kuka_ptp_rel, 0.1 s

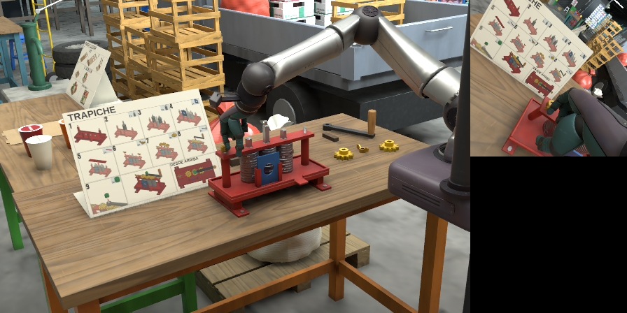R joints -8 61 75 92 81 -81 -80, 465 400 181, 0 0 -100, 100 0 0, 26, tips 15 18 124, 14 76 125, 6 43 74, -10 41 66, -22 39 59. Torso joints 739. Base. Camera -736 1048 707, 82 -44 -37, -49 -87 -5

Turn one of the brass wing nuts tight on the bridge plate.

PTP_REL {A1 -0.51, A2 0.51, A3 -0.41, A4 -1.96, A5 -0.12, A6 0.42, A7 -1.35}
GRIP(24.9)
SET_index({index_x 0.4, index_y -1.3, index_z 0.1})
